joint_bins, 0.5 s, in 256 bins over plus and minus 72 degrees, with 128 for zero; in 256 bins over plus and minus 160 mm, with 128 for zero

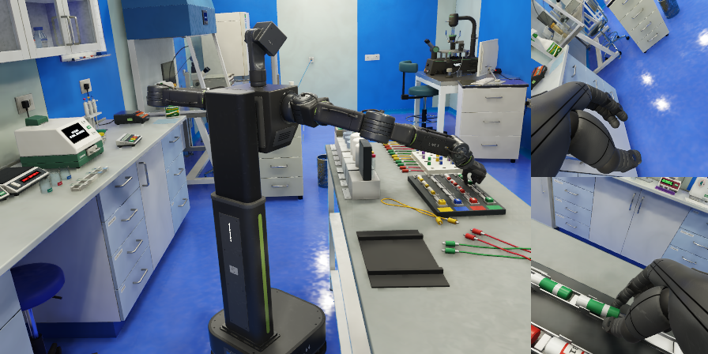R joints 108 103 -127 71 107 -28 17, 378 -702 39, 32 27 -91, 64 -77 0, 5, tips 13 26 105, 13 51 106, 5 38 54, -8 35 49, -18 35 44. L joints 78 126 -86 133 57 -62 66, 280 532 135, 0 1 -100, -67 -74 0, 36, tips 13 -15 105, 20 -64 105, 6 -64 105, -8 -34 55, -18 -33 50. Torso joints 744. Base. Camera -1220 -1184 614, 69 64 -32, 66 -75 -6

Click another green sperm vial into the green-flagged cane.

126 129 134 130 122 125 133 36 128 126 128 127 133 127 128 128 132 128 127 130 127 128 129 128 128 128 128 128 128 128 114 128 128 128 128 128 128 128 128 128 128 128 128 128 128 128 128 128 128 128
